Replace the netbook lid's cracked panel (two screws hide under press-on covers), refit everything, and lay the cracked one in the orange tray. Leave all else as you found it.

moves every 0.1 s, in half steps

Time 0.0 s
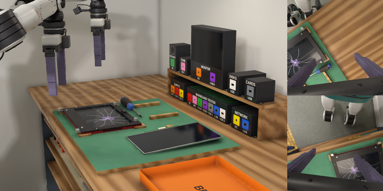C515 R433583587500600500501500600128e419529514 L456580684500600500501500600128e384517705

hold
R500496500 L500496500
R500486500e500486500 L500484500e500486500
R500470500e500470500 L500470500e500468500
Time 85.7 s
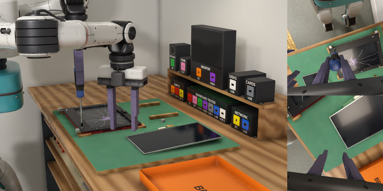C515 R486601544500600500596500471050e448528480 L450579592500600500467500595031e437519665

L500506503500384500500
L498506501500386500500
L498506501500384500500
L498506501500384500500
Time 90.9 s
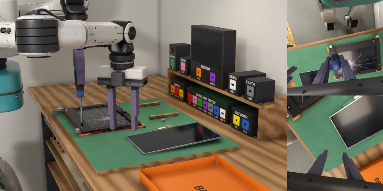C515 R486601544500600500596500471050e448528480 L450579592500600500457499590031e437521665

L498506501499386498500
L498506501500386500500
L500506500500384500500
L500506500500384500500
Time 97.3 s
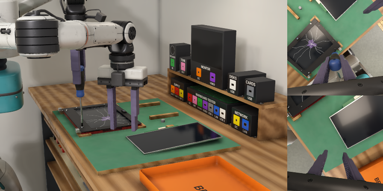C515 R486601544500600500596500471050e448528480 L449579592500600500491499400031e431503664

L499506498502384499500
L500506500500386500500
L500506500500386500500
L502506499500384500500
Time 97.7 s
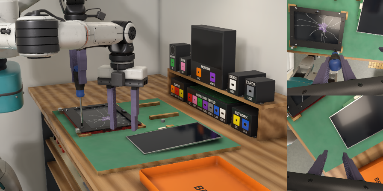C515 R487601544500600500596500471050e448528480 L449579591500600500570499429031e428496662

L502506499501392502500
L500504500501434502500
L498504501500476500500
hold
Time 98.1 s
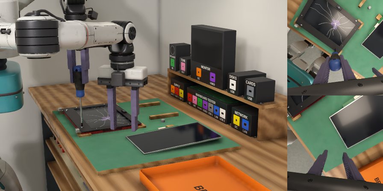C515 R487601544500600500596500471050e448528480 L449579591500600499593500462031e426492660

hold
L500496500
L500486500
L500476500
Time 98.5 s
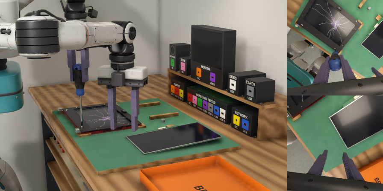C515 R487601544500600500596500471050e448528480 L449577591500600500593500463031e426491660

L497476503500508500500
L492484518500546500500
L486492533500588500500
R500500500 L483496541500606500500
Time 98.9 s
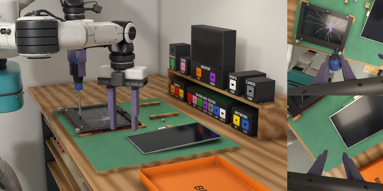C515 R487601544500600500596500471050e447528480 L447573596500600500567500425031e426493666

L482498543500608500500
L482498540501608502500e501522547
L482498540501610502500
L483496541500610500500
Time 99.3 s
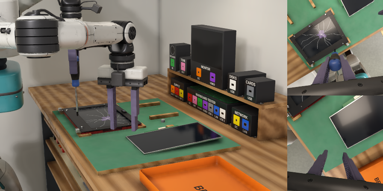C515 R487601544500600501596500471050e447528480 L443573606500600500489500401031e426498677

L483496541500608500500
L482496540500608500500
L482498540500610500500
L482498543501610502500
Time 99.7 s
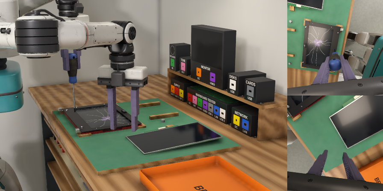C515 R487601544500600501596500471050e447528480 L439572615500600499418500442031e425506688

L482496543501608502500
L482496540500608500500e485524537
L482498540500610500500
L483496541503610500500
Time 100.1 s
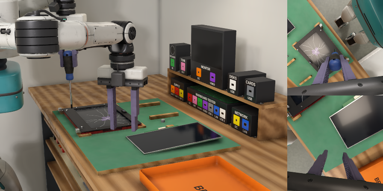C515 R487601544500600500596500471050e447528480 L436571624500600500402500522031e422512697

L483496541501608502500
L482496540500608500500
L482498540500610500500e472510535
L483498541501610502500e468498533
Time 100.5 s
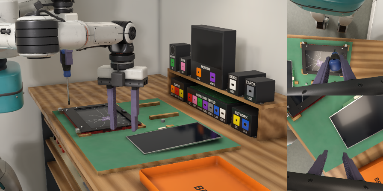C515 R487601544500600500596500471050e447528480 L432571633500600500451501587031e417518705

L482496540501610502500e470504532
L482496540500610500500e465502533
L485496537500602500500e467506532
L491498524502562499500
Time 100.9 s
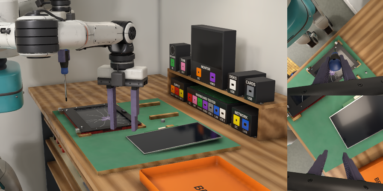C515 R486601544500600500596500471050e447528480 L428570642500600499526501597031e410519713

L497500508503520500500
hold
hold
L500514500500466500500
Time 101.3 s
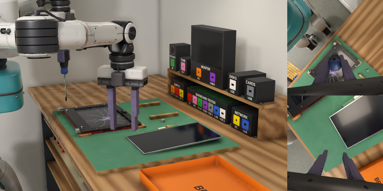C515 R487601544500600500596500471050e447528480 L428570642500600500526500597031e410519713

L500528500500432500500
L500532500499420498500
L500532500499426498500
L498526501500454500500e495502504
